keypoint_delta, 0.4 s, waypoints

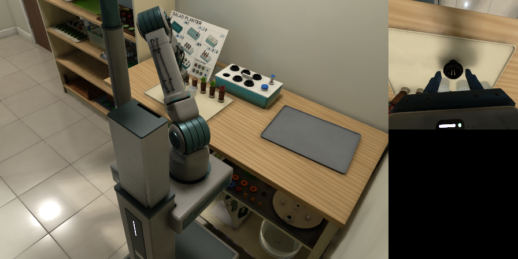R -57 834 1271, 6 99 12, -88 0 47, 59. Base. Camera 906, 2 66 75, 100 -4 0

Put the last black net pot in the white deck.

R500511499500499501500499501 B500500500
